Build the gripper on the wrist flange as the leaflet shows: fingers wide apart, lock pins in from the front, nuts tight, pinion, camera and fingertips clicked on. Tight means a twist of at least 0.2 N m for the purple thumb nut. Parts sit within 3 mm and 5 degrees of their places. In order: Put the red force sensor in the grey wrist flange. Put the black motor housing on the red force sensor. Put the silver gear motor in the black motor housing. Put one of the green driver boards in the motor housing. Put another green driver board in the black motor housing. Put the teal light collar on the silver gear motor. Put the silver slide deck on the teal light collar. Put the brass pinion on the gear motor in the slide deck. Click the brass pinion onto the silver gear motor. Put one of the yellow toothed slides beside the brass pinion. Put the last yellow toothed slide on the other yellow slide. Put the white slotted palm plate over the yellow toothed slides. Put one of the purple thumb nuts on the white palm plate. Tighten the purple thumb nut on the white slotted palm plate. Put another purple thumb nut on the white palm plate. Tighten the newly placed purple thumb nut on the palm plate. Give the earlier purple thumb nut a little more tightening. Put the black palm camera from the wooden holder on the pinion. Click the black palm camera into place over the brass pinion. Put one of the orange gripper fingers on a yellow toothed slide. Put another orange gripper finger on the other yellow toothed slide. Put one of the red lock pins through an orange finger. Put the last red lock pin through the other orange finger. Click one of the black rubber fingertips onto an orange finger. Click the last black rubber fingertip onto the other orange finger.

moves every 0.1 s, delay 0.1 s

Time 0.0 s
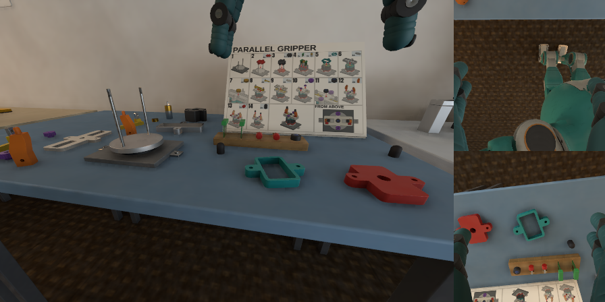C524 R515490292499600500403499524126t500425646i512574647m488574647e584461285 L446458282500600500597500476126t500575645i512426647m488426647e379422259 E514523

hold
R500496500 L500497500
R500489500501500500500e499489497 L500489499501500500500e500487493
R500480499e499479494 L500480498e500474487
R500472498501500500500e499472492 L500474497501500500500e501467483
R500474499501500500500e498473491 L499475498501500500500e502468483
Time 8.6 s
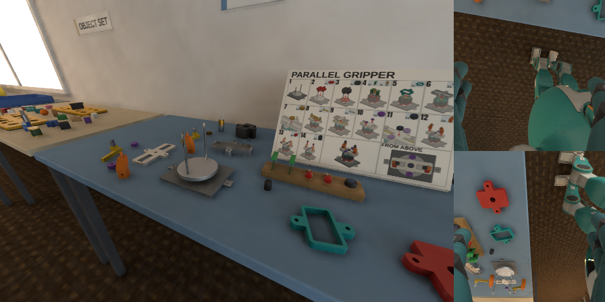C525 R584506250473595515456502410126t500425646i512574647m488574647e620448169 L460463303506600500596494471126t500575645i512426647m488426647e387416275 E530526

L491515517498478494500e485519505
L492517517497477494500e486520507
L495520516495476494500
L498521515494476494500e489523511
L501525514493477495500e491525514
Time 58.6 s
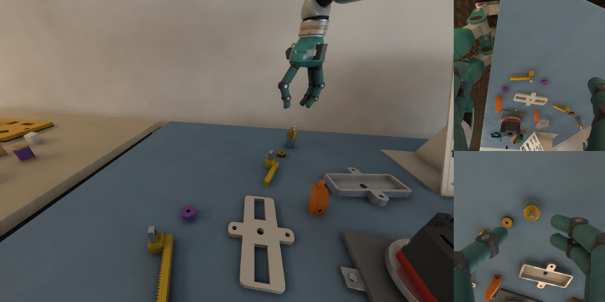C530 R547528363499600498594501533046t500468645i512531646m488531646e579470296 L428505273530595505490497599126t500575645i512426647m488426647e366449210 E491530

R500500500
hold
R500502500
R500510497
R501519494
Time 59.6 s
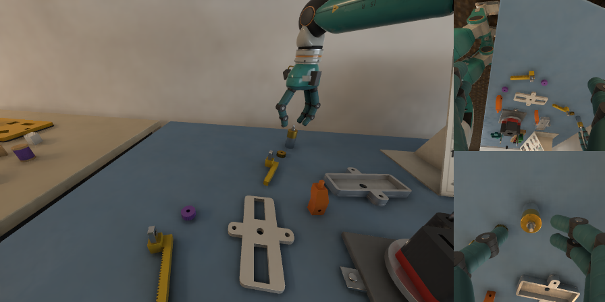C532 R546541366500600499594500533046t500468645i512531646m488531646e579476300 L426505278530595505490498600126t500575645i512426647m488426647e363448216 E491530

R500511500
R500506500
hold
hold
Rt500504500i500496500m500496500
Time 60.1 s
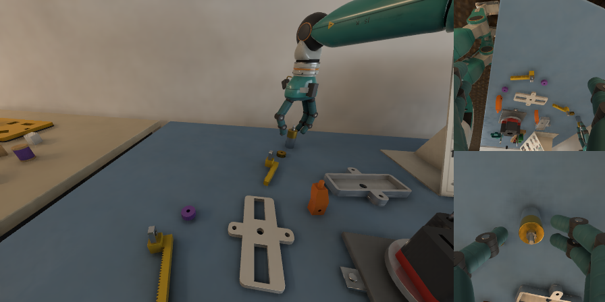C532 R546546366500600499594500533046t500468645i512531646m488531646e579478300 L426504278530595505490497600126t500575645i512426647m488426647e363448215 E491530

Rt500512500i500488500m500488500
hold
Rt500512500i500488500m500488500
Rt500503500i500498500m500499500
Rt500503499i500497499m500497499
Rt500507497i500494498m500494498
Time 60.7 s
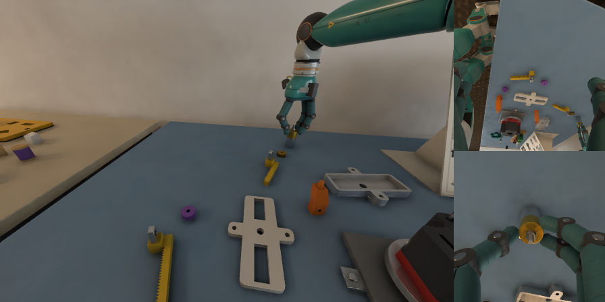C532 R546545366500600499594500533022t500480646i512519647m488520647e579478300 L426504278530595505490498600126t500575645i512426647m488426647e364448216 E491530

Rt500512495i500491496m500490496
Rm500491497
Rt500512496i500491497m500491497
Rt500511496
R500498500
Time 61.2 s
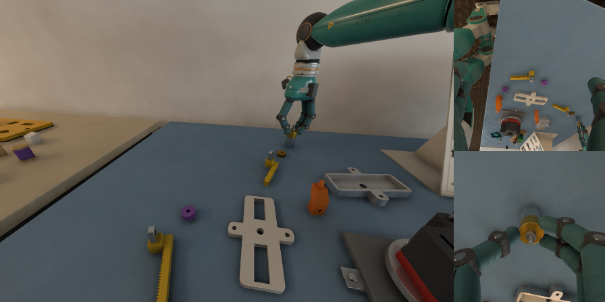C530 R548546361500600499594500533019t500482645i512518646m488518646e581479295 L428505273530595505490498599126t500575645i512426647m488426647e366449210 E491530

R500495500
R500491500
R500489500
R500485500
R500483500
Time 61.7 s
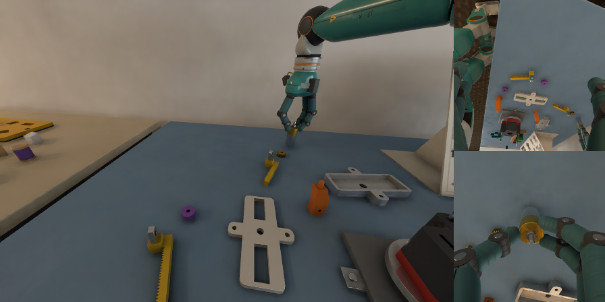C530 R548543361500600499594500533019t500482645i512518646m488518646e582476295 L428505273530595505490497599126t500575645i512426647m488426647e366449210 E491530

R500486500
R500492500
hold
R501499500
hold
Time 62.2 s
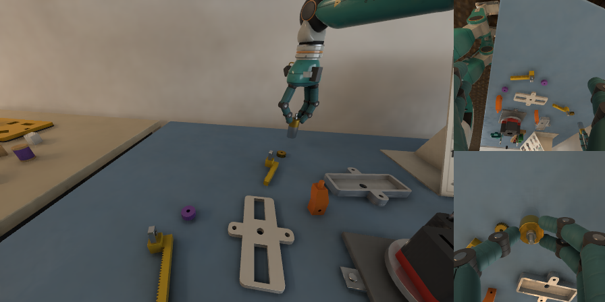C532 R546537366500600499594500533019t500482645i512518646m488518646e580473301 L426505278530595505490498600126t500575645i512426647m488426647e363448215 E491530

hold
R500493490500499500500
R500486479
R502479469501499500500
R502475462500498501500
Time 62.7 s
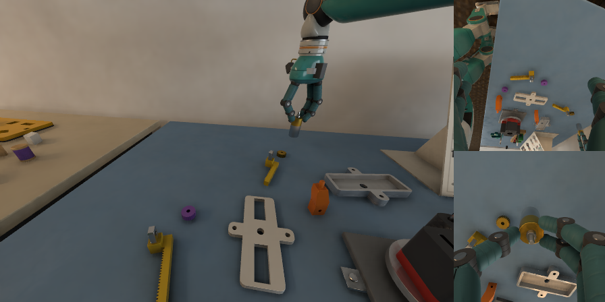C530 R548534355501600499594500534019t500482645i512518646m488518646e592472292 L428505273530595505490498599126t500575645i512426647m488426647e366449210 E491530

R502472459499497501500
R502473458499498500500
R501472459499498500500
R502472459499498500500
R502472459499498500500
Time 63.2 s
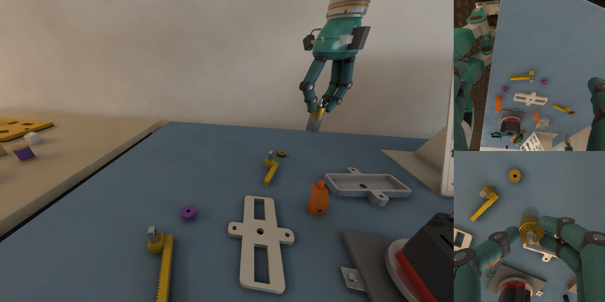C530 R550519333500600500592500538019t500482645i512518646m488518646e608464284 L428505273530595505490498599126t500575645i512426647m488426647e366449210 E491530

R502472458499498501500
R501471459499498501500e518480484
R501472459499498500500
R501472459499497500500
R502472459
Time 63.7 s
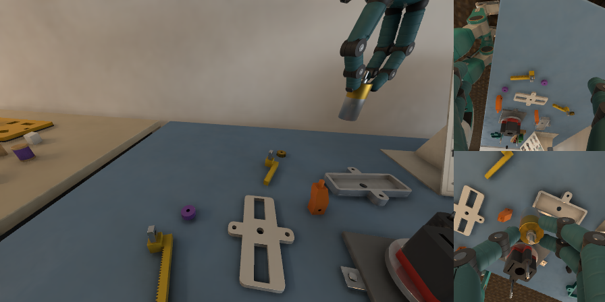C532 R549503316500600500591500542019t500482645i512518646m488518646e615454280 L426504278530595505490498600126t500575645i512426647m488426647e363448216 E491530

R502474462499498500500
R501477467499498500500
R500481474
R500486482499499501500
R500493491
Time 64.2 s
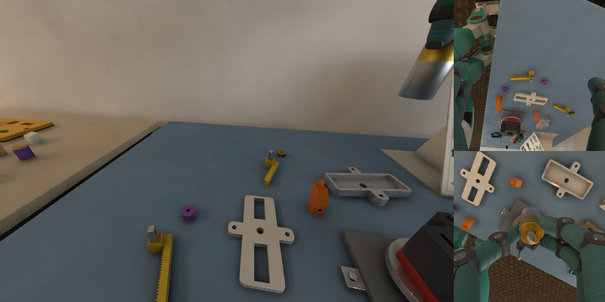C532 R550492299500600500590499544019t500482645i512518646m488518646e619448275 L426504278530595505490498600126t500575645i512426647m488426647e363448216 E491530

hold
R500499500
hold
B500499499
B497496494
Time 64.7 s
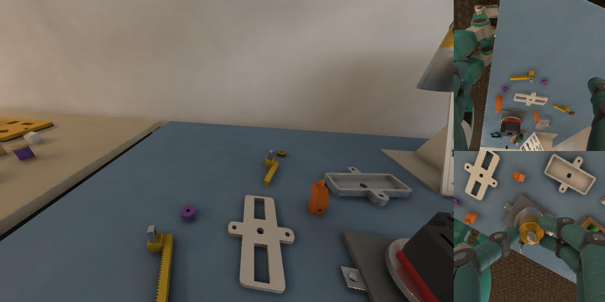C530 R552491291500600500589501545019t500482645i512518646m488518646e622448268 L428505273530595505490498599126t500575645i512426647m488426647e366448210 E491530

B493490485
B488483474
B483477464
B480473456
B478470451
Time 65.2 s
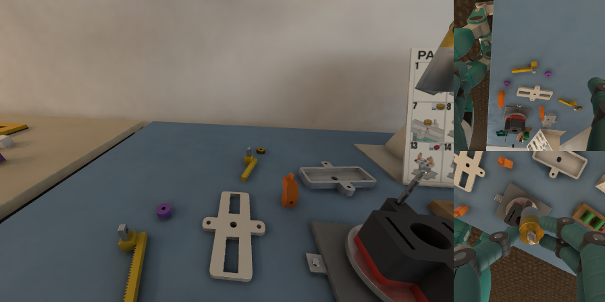C531 R559493287500600499592500540019t500482645i512518646m488518646e630450256 L434508276531595503497498600126t500575645i512426647m488426647e370451219 E491530

B476468448
B476468449
B478470452
B480473457
R498500500500500499500 B483478464
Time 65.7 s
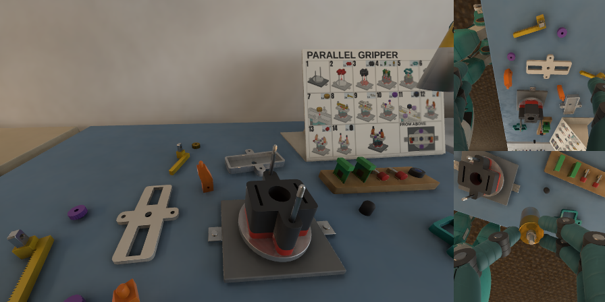C530 R559494289499600500591501541019t500482645i512518646m488518646e630451261 L434508276530595504494498600126t500575645i512426647m488426647e371452217 E491530

B488484473
B493490484
hold
hold
R498499501
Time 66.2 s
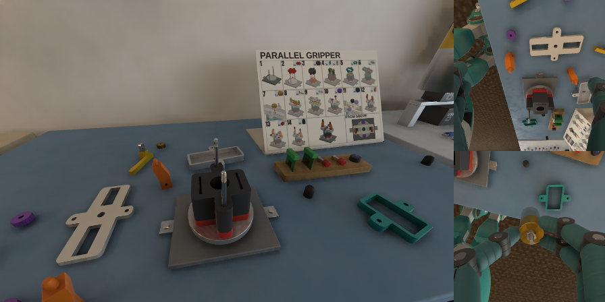C530 R549492292500600500589500545019t500482645i512518646m488518646e619449270 L425506274530595505490498599126t500575645i512426647m488426647e363450211 E491530

hold
hold
hold
hold
hold
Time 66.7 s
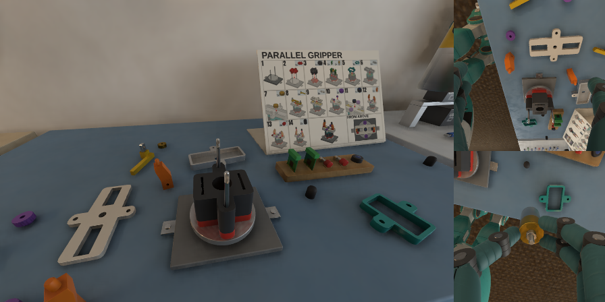C530 R550492292500600500589500545019t500482645i512518646m488518646e619449270 L425506274530595505490497600126t500575645i512426647m488426647e363450211 E491530

R490505500500499500500
R479511501
R467517502500498500500
R459521502500497500500
R456523502500497500500
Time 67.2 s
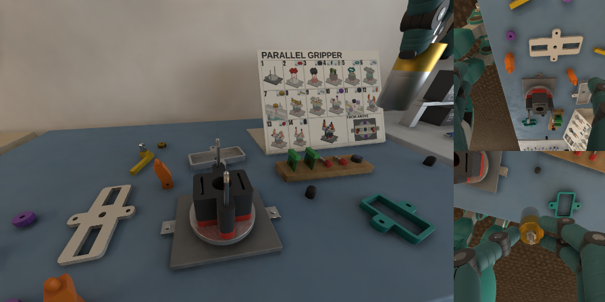C531 R536499293500600499588500548019t500482645i512518646m488518646e609454281 L425506274530595505490498600126t500575645i512426647m488426647e363450211 E491530

R457523502501497500500
R457523501501497500500
R457523501500497500500
R456523502500497500500e458512519
R457523502501497500500
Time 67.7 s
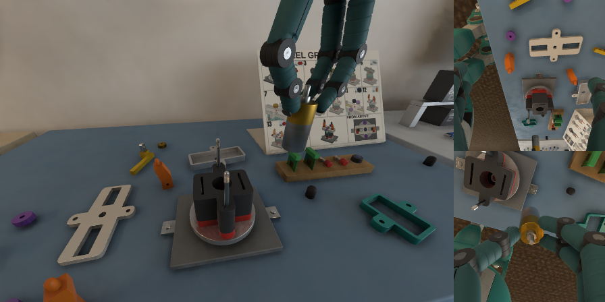C531 R513513294502600499585499553019t500482645i512518646m488518646e586463295 L425506274530595505490498600126t500575645i512426647m488426647e363450211 E491530

R461521502501497500500
R465519501
R473514501500498501500
R481510501
R490505500
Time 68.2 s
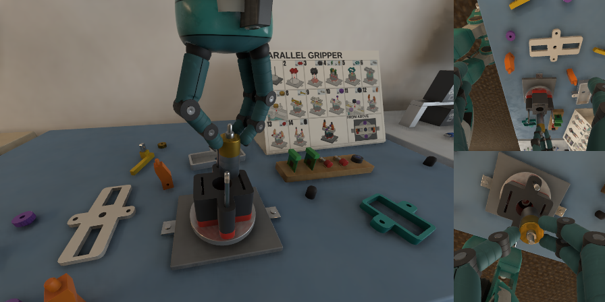C531 R497521294502600500583499556019t500482645i512518646m488518646e571468299 L425506274530595505490498600126t500575645i512426647m488426647e363450211 E491530

R497501500501500500500
hold
hold
R500503500
R500506500
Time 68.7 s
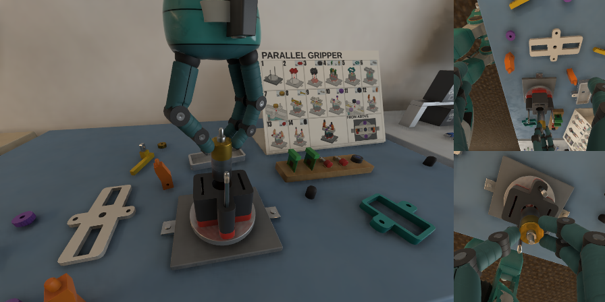C531 R495523294502600501583498556019t500482645i512518646m488518646e569469299 L425506274530595505490497600126t500575645i512426647m488426647e363450211 E491530

R501508499499499500500
R500507499
R500505500
R500503500
hold
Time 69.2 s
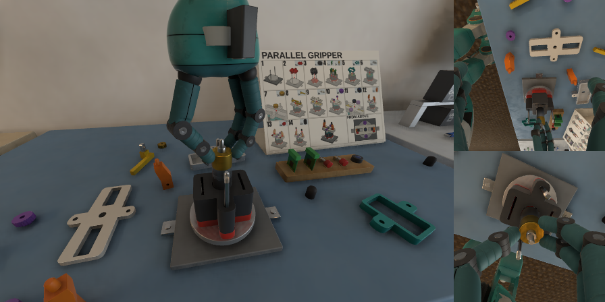C531 R495526294502600500582499557019t500482645i512518646m488518646e569471299 L425506274530595505490498600126t500575645i512426647m488426647e363450211 E491530

R500500500
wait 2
R500508500
R500516500
R500519500
R500517500
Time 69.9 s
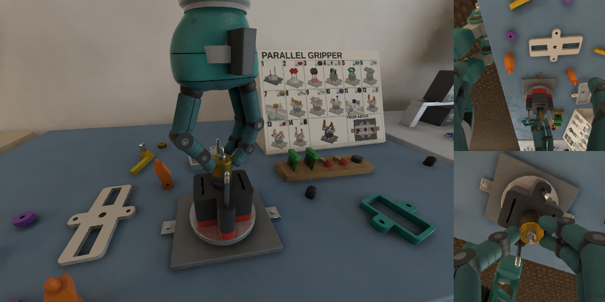C531 R495531294502600500582499557019t500482645i512518646m488518646e569474299 L425507274530595505490498600126t500575645i512426647m488426647e363450211 E491530

R500513500
R500509500
R500504500
R500501500
hold
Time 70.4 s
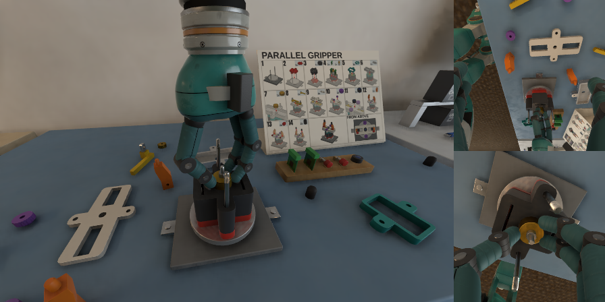C531 R495536294502600500582499557020t500481645i512518646m488519646e569477299 L425506274530595505490498600126t500575645i512426647m488426647e363450211 E491530

hold
R500500500t500505498i500495499m500495499
Rt500501500i500499500m500499500
Rt500498500i500501500m500501500
Rt500497500i500503500m500503500
Rt500496500i500504500m500504500
hold
Ri500503500
Rt500498500m500502500
R500497500
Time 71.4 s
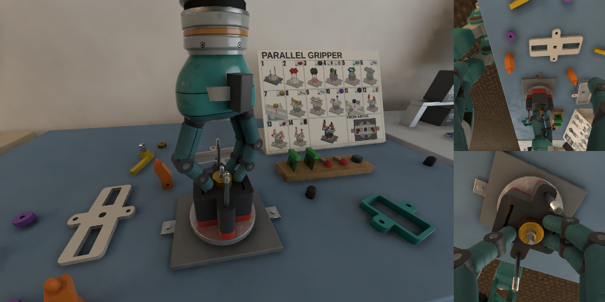C531 R495536294502600500582499557029t500476645i512523646m488523646e569477299 L425506274530595505490498600126t500575645i512426647m488426647e363450211 E491530

R500491500i500501500
R500483500
R500477500
R500473500500500501500
R500471500499500501500
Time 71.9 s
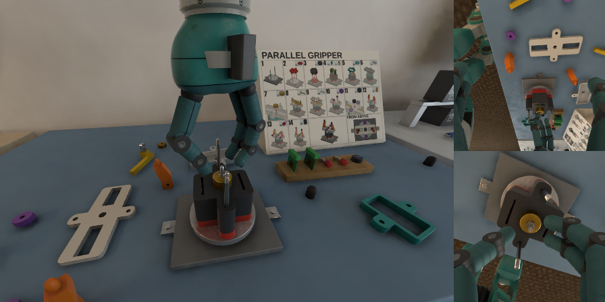C531 R495527294501600500582499557031t500475645i512524646m488524646e569472299 L425506274530595505490498600126t500575645i512426647m488426647e363450211 E491530

R501478500
R500490500
hold
hold
hold
R508500506500496500500t500491500i500509500m500509500
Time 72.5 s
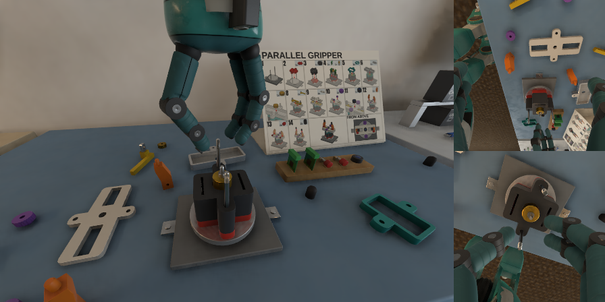C531 R495521294501600499582500557031t500475645i512524646m488524646e569469299 L425506274530595505490498600126t500575645i512426647m488426647e363450211 E491530

R518500513500491500500
R528500519500487501500
R534500522500484500500
R536500524500483500500
R536500525500483500500
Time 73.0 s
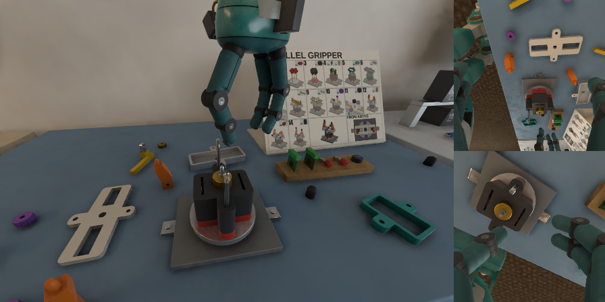C531 R508521303500600499568500573049t500467645i512533646m488533646e584468296 L425506274530595505490497600126t500575645i512426647m488426647e363450211 E491530

R536501525501483500500
R536503525501482500500
R536505525500482500500
R536507524500482499500
R535509524501482499500
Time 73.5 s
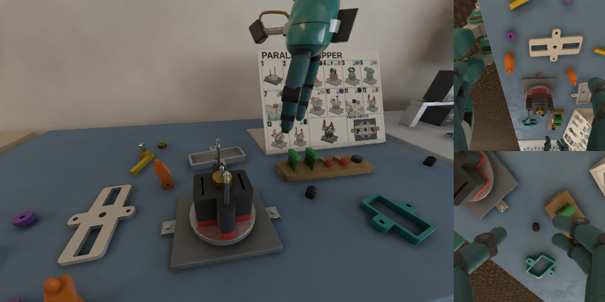C531 R527523317500600499541501591049t500466645i512533646m488533646e598468289 L425506274530595505490497600126t500575645i512426647m488426647e363450211 E491530

R533512523501483500500
R530515521500484500500
R526516518500486500500
R519515513500489500500
R513511509501492500500
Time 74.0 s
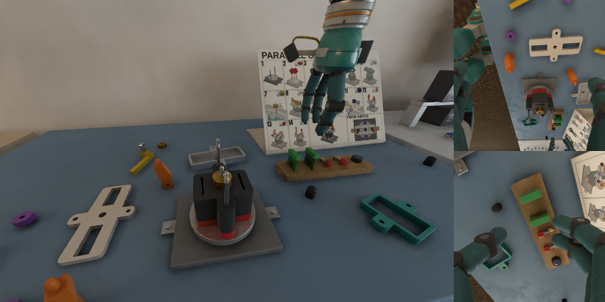C531 R543530328500600499512501599049t500466645i512533646m488533646e605470285 L425506274530595505490498600126t500575645i512426647m488426647e363450211 E491530

R507506505501495500500
hold
hold
hold
hold
R502508499
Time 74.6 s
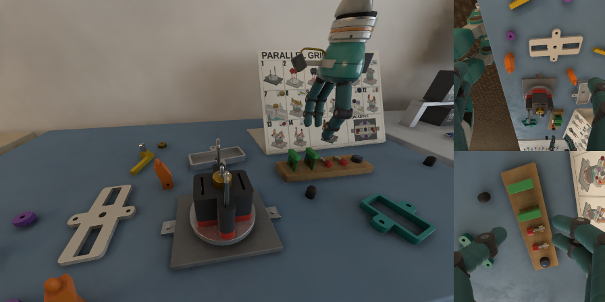C531 R546532330500600499506501600049t500466645i512533646m488533646e606470284 L425506274530595505490498600126t500575645i512426647m488426647e363450211 E491530

R503516499500501499500
R504521499
R503522500
R502520500
R501517500
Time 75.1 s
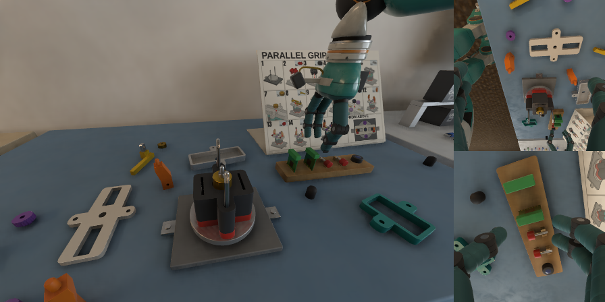C531 R547540329501600499507501600049t500466645i512533646m488533646e606474284 L425506274530595505490498600126t500575645i512426647m488426647e363450211 E491530

R501512500
R501509500
R500505500
hold
hold
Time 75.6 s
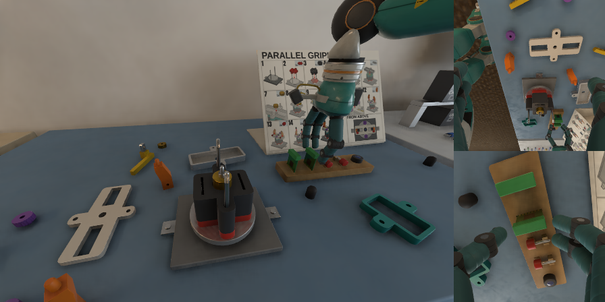C531 R548547330500600499507501600049t500466645i512533646m488533646e606477284 L425506274530595505490498600126t500575645i512426647m488426647e363450211 E491530

Rt500503500i500496500m500496500
Rt500511500i500488500m500488500
Rt500511500
Rt500502500i500499500m500499500
Rt500504499i500497499m500497499
Rt500506498i500495498m500496499
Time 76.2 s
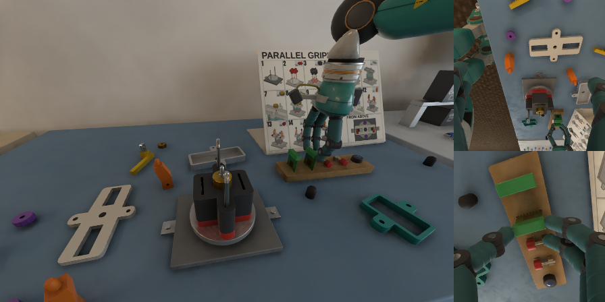C531 R548547329500600499507501600034t500474645i512525647m488524647e606477284 L425506274530595505490498600126t500575645i512426647m488426647e363450211 E491530

Rt500508499i500493499m500494499
Rt500506499
Ri500492499
R500498500t500506499i500491498m500497500
R500496500i500490498
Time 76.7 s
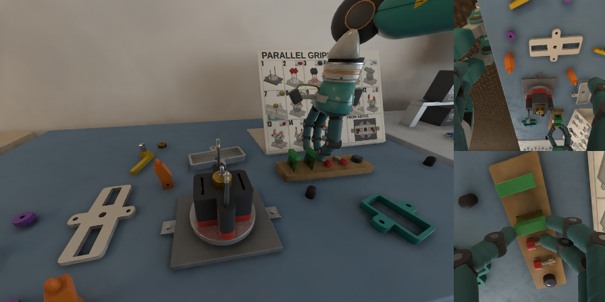C531 R548547329500600499507501600027t500477645i512525647m488519645e606477284 L425506274530595505490498600126t500575645i512426647m488426647e363450211 E491530

R500492500
R500489499
R500486500
R500484500
R500482500
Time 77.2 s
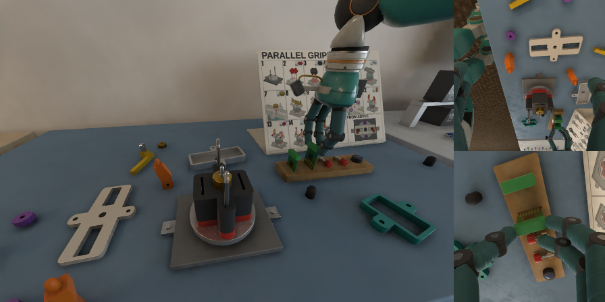C531 R548541329500600500507500600026t500477645i512525647m488517646e607474284 L425506274530595505490498600126t500575645i512426647m488426647e363450211 E491530

R500483500i500491498
R500490500
hold
hold
R494491496t500505499i500492498
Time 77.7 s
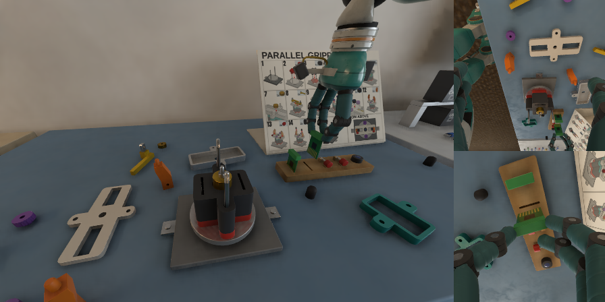C531 R548535329500600499507501600026t500477645i512525647m488517646e607472284 L425507274530595505490498600126t500575645i512426647m488426647e363450211 E491530

R487480491m500501500e497488503
R480471485
R475467480500501500500
R469469477501501500500
R465476474
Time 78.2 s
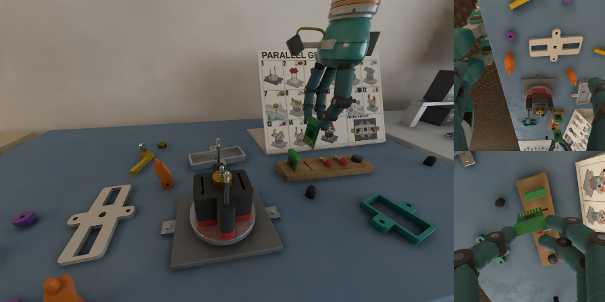C531 R538522322501600500508500600027t500477646i512525647m488517646e603465287 L425506274530595505490498600126t500575645i512426647m488426647e363450211 E491530

R462485471t500504498
R461493470500500500500
R460500469
R460505469500501500500t500506498i500491497m500499499
R464510472t500507498i500490497
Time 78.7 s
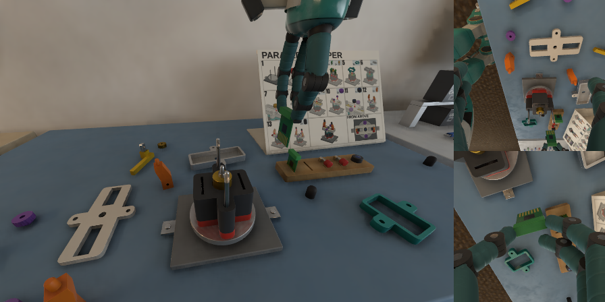C531 R517517306501600502508498600027t500477645i512525647m488517646e589465294 L425506274530595505490498600126t500575645i512426647m488426647e363450211 E491530

R469512476501500500500
R476511482m500499500
R483508487
R492504493
R498501498
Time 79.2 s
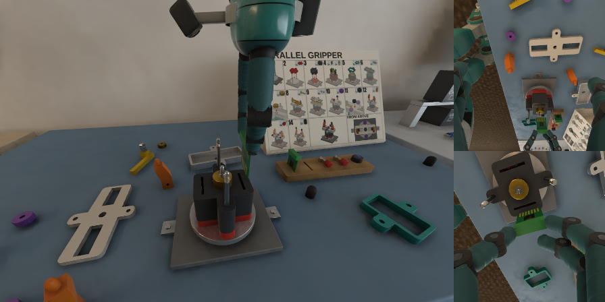C531 R504522295502600503509497600026t500477645i512524647m488516645e578469298 L425506274530595505490498600126t500575645i512426647m488426647e363450211 E491530

hold
hold
R500504500
R500507500
R500506500
R500503500
